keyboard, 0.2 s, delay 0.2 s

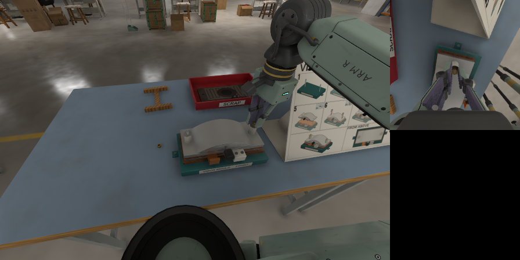R 186 313 323, 0 100 0, 40 0 -92, 12. Base. Head -10 48. Camera 1285, 0 74 67, 100 0 0

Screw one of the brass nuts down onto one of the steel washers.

> e23 x10
